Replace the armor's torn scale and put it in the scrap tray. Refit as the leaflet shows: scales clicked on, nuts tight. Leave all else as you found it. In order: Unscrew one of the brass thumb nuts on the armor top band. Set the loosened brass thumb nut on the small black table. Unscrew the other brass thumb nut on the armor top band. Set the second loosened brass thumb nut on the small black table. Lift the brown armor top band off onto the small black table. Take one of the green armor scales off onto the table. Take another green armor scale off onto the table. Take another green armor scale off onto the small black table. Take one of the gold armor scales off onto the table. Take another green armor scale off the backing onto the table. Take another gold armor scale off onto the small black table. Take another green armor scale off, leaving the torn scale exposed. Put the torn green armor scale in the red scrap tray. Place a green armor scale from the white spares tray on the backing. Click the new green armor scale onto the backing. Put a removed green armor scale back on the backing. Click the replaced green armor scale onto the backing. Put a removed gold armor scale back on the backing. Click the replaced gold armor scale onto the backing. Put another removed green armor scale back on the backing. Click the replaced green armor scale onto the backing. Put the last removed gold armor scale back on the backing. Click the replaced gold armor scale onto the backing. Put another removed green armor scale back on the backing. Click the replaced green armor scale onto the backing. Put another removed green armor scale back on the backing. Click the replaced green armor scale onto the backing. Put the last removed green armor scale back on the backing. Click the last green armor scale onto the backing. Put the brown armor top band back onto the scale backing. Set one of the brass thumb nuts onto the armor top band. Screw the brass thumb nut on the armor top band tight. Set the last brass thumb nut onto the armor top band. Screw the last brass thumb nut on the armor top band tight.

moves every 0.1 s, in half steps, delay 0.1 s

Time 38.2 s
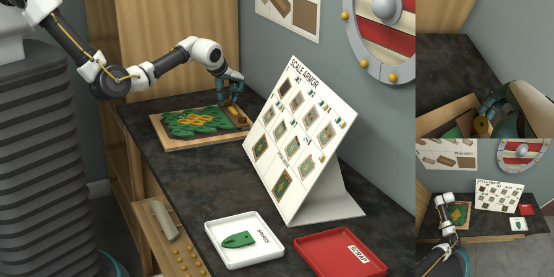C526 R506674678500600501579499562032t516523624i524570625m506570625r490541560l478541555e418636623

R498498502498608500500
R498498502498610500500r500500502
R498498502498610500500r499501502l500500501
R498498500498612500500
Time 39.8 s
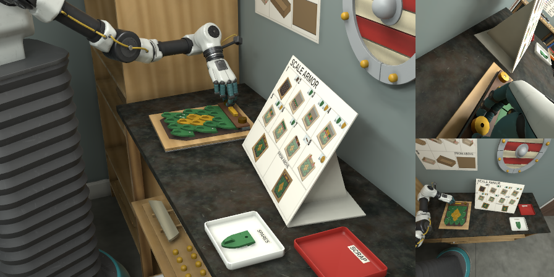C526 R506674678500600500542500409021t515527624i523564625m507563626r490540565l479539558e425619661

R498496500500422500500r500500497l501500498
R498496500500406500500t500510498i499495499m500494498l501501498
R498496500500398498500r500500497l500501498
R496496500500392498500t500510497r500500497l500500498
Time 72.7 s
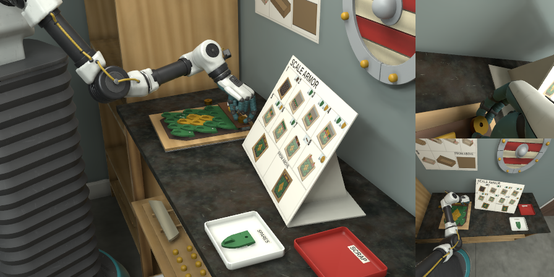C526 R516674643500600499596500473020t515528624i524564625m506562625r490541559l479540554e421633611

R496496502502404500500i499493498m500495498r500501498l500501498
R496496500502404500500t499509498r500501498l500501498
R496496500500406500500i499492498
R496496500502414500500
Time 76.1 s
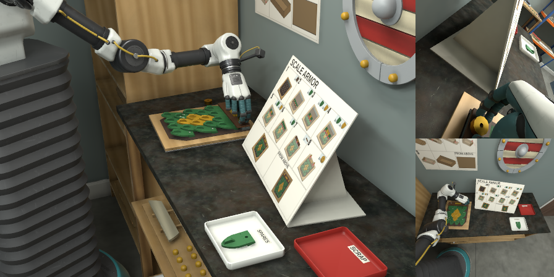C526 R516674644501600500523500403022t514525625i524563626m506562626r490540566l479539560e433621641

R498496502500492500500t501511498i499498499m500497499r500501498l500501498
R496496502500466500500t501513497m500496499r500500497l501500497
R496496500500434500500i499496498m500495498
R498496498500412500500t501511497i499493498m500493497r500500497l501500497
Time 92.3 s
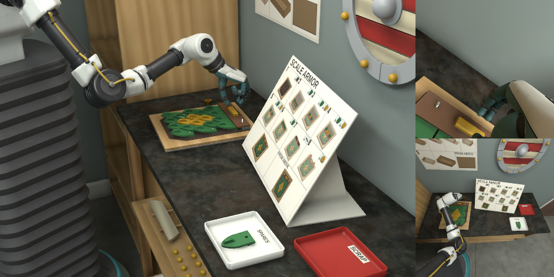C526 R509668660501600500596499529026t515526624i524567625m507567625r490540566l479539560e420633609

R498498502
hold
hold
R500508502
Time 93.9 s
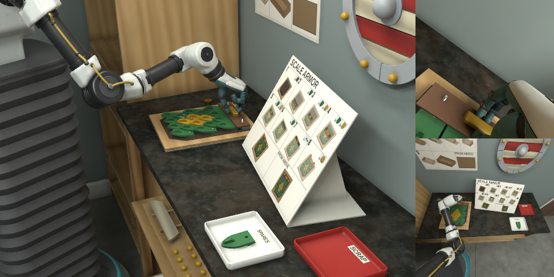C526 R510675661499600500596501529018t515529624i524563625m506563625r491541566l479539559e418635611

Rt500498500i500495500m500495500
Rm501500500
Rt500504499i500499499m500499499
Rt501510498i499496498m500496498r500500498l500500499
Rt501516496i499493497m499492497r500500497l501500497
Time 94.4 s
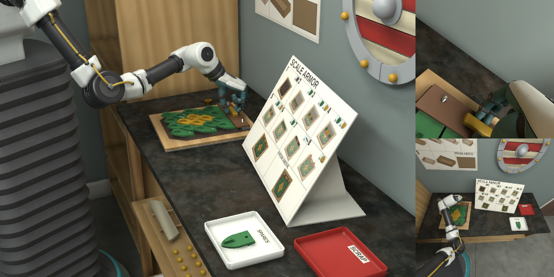C526 R510674661499600500596501529016t515528624i524560625m507560625r490541566l478539559e419635612

Rt501516496i499492498m499492497
Rm499492497r499500497l501501497
R498494500r499500497l501501497
R498490500i498492497m500491496
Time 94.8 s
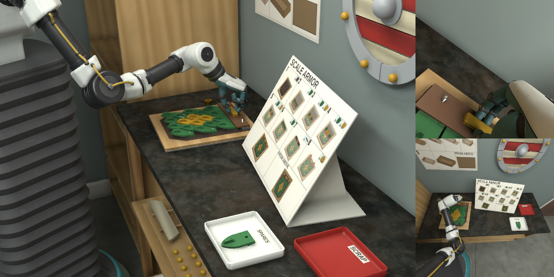C526 R510675661499600500596501529011t515532624i524559625m506559625r490540563l479539557e418635612

R498486502r500500497l500500498
R496482502l500500498
R496478500
R498476500m499492496r500501497l500501498
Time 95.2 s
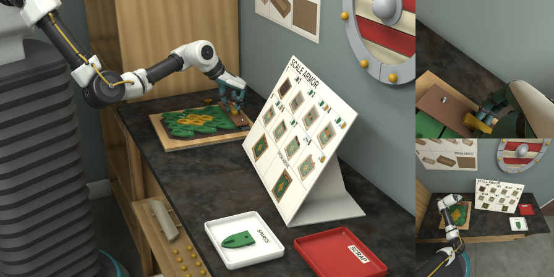C526 R510673661499600500596501529011t515532624i523558625m507558625r490540560l479540554e419635611

R498476500
R498472500
R496472500
R498474502r500501499l500501499
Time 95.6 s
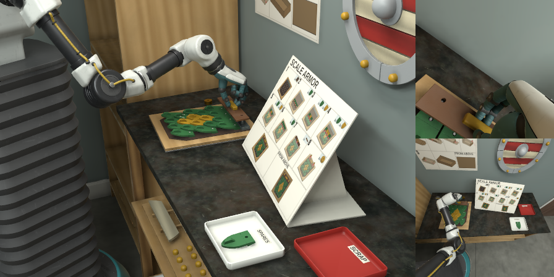C526 R510668661499600499596501529011t515532624i523558625m506558625r490541557l478541552e420634610

hold
R498492500
hold
hold
hold
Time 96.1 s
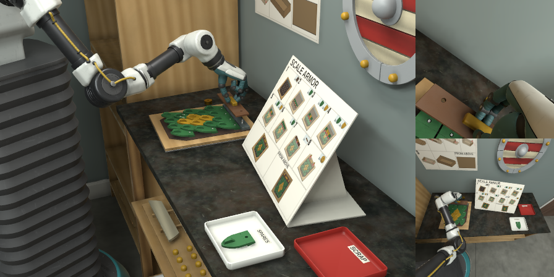C526 R510666661499600500596501529011t515532624i523558625m506558625r490542556l478542551e421633610

R512496522
R525498544
R539508567500500502500
R547522577
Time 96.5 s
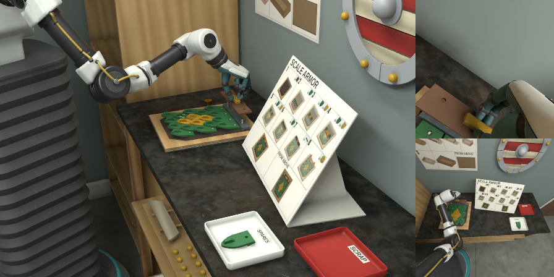C526 R514666668499600500596501529011t515532624i523558625m506558625r490542556l478542551e424632621

R549530585498500502500
R547534583
R541536571500500500500
R533536556500500500500
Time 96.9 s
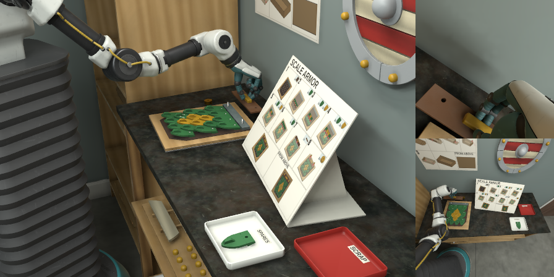C526 R523673683497600499596504529011t515532624i523558625m506558625r490542556l478542551e428626639

R521534540
R510532524
R502524508t500507498i499496499m500496499
Rt500501500i500499500m500499500
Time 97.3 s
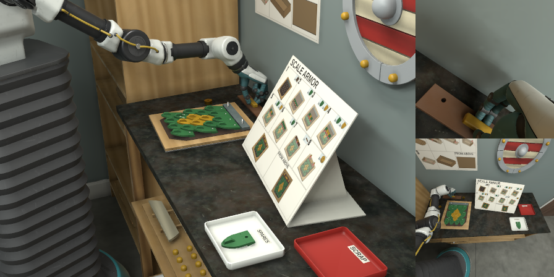C526 R528681690496600499596504529011t515532624i523558625m506558625r490542556l478542551e434615652

Rt500498500i500502500m500502500
Rt500496500i500504500m500504500
R496498500t500494500i500508500m500509500r500499502l500499501
Rt500494500i500508500m500508500l501497503
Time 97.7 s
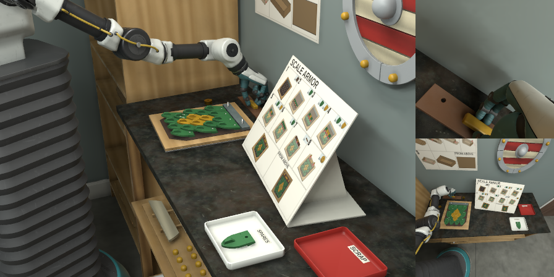C526 R528682690497600499596504529020t515528624i523563625m506563625r490542557l478542551e434615653

Rt500498500i500505500m500505500r500499506l500499504
Ri500503500r500499504l500499503
Ri501502500l500499506
Rr500500502
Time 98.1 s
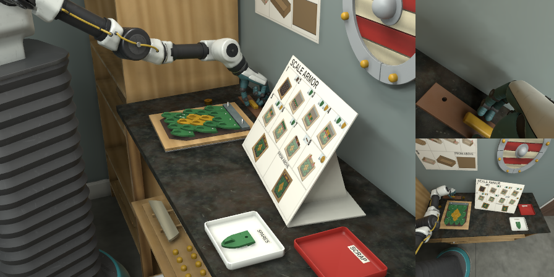C526 R528682690497600499596503529027t515525624i523567625m506568625r490540561l478540555e434615653

Rr500500502
Rr500500502
Ri500499500r500500502
R496494500t500499500i499500500m500502500r500500502
R496488500r500500502
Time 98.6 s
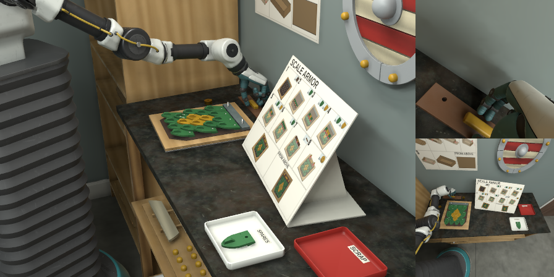C526 R528682690497600499596503529027t515525624i524568625m506567625r490540564l478539559e434615653

R498478500
R498464498
R496452498
R496442500
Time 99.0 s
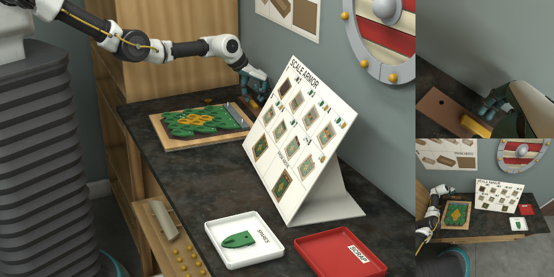C526 R528677690497600499596503529029t515525624i523569625m506569625r490540566l478539559e434616652

R498436500
R498456500
R496480498
hold
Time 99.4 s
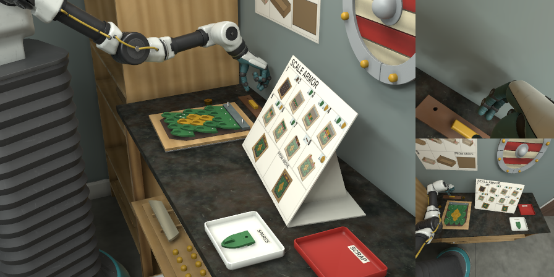C526 R528668690497600499596503529029t515525624i523569625m506569625r490540566l478539559e433617650

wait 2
Rt500499501i500502501m500499500
Rt500491502i499511503m499492496
Rt500479502i496524502m499481479
Rt500470499i495531498m500475460
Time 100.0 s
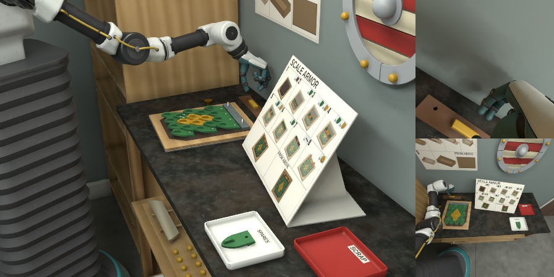C526 R528668690497600499596504529035t515520626i523576627m506564623r490540566l478539559e433618649

Rt500472497i494525496m500484458
Ri495514496m501494475
Rm501499490
Rm500500495
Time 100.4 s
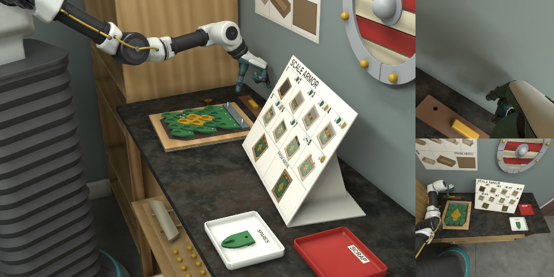C526 R528668690497600499596504529069t515490624i517604624m506544579r490540566l478539559e433618649

Rm500500496
hold
R494496496500494500500t501507501i500486502
R482496482502478500500t501511501i500482498
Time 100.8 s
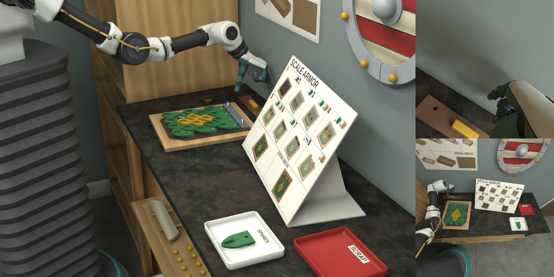C526 R528668690497600499596504529071t515488623i515606624m506543575r490540566l478539559e433618649

R471498464504460502500t500514501i500484496
R459498447506444502500t500511497i500487485
R453498441508434504500t500511490i501489485
R451498439508430504500t500513483i501490489
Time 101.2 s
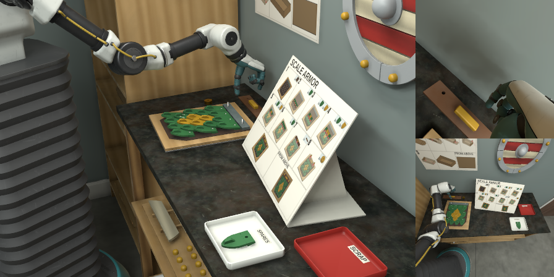C526 R522668682496600500582503557043t515504623i515581615m506543575r490540566l478539559e432625632

R451496441508430506500i501490496
R451496441508428506500t501511491i501491499
R451498441506430508500t501511497i501488500
R451498441506430508500t501510499i501489500
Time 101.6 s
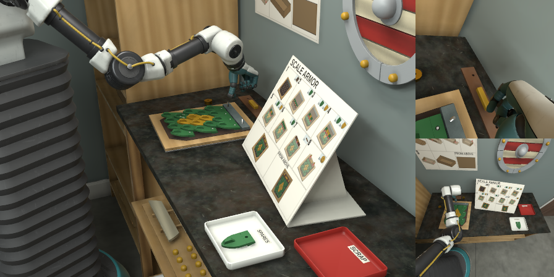C526 R514668672493600502551502586025t516516608i517571608m506543575r490540566l478539559e434624617

R451498439504430510500t501509499i501495500
R453498441504430510500t501506500i501496500
R455496443504432510500t501507500
R459496451502440508500t500501500i500498499
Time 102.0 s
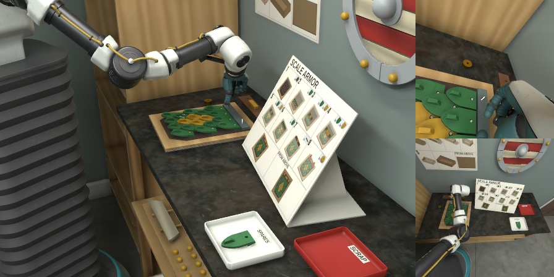C526 R504669660487599499505501600009t517529607i518562608m506543574r490540566l478539559e438618609

R467496462500452506500t500499499i500496498m500500499r500500499l501500499
R478498478500474506500t500502500i500499500m500501500r499500500l501500500
R490500494500490504500t500501499i500498499
R494516500t500501500i500501501m500500501r500500501
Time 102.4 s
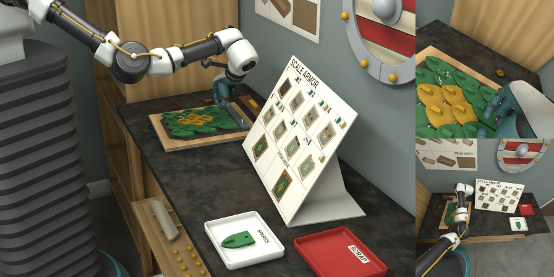C526 R498669651483598495472500596005t517531607i518559607m506543574r490540565l479539559e440615610

R496528500t500501499i500499499
R496526500t500500501i500501501
R498516500t500502499i500499499m500500499
Rt500502500i500501500m500501500
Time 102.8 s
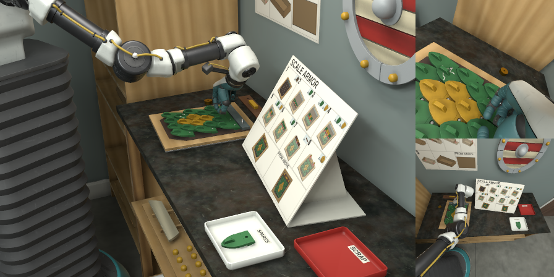C526 R498674651483598495471500596004t517532606i518559608m506543575r490540566l479539559e440616613

R496500500i500501500
hold
hold
R494506500500500498500
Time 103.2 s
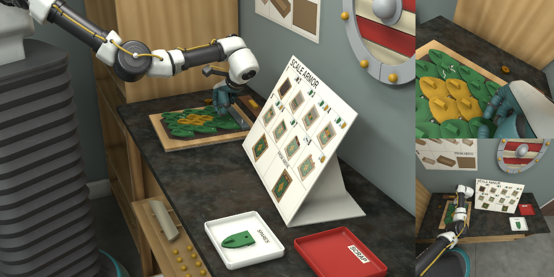C526 R498675651483598495471500596003t517534606i518560607m506544574r490540566l479539559e440616613

R494516500500502498500m500499500
R494520500500502498500
R496514500
R496508500
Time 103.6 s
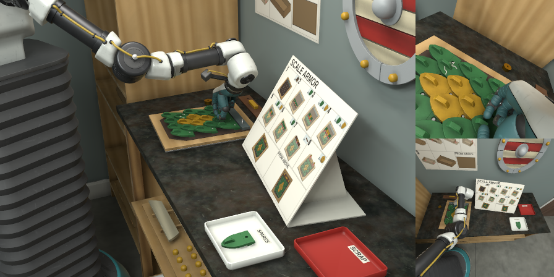C526 R498679651484599495472500596002t517534606i518560608m506543575r490540566l479539559e439617614

R498504500
hold
R496502500
Rt500499501i499501502
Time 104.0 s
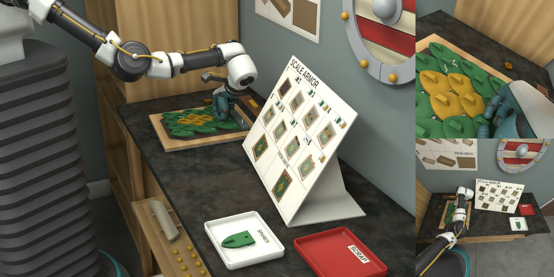C526 R498680652484599495472500596002t518534606i519559607m506543574r490540566l479539559e440617615

Rt500504500i500496501
hold
Rt500502500i500496501
Rt500498500i500496501
Ri501496501
Ri501495500
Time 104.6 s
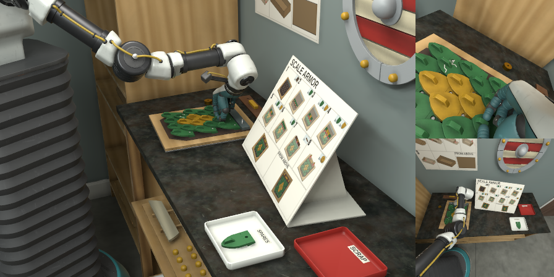C526 R498680652484599496472500596000t518534607i519556608m506543574r490540566l479539559e440617615

Rt500504498i500497498
Rt501514493i502490493m500500498r500500498l500501498
Rt503522486i504483487m500500497r500500497l501500497
Rt503523485i504480486m500500497l501500497
Rt503523485i505480485m500500497r500500497l501500497
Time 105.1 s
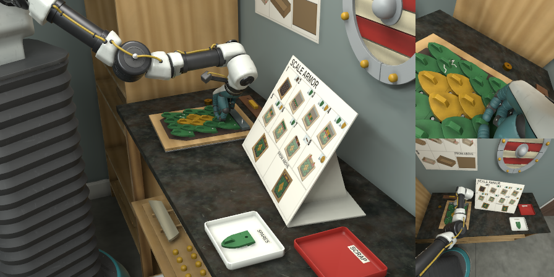C526 R498680652484599496472500596000t518535606i519554607m506543573r490540565l479539558e440617615

R496500496m500500497r500500497
Rt503523484m500500497l500500498
R494498496m500500497r500500497l500500498
R494496498
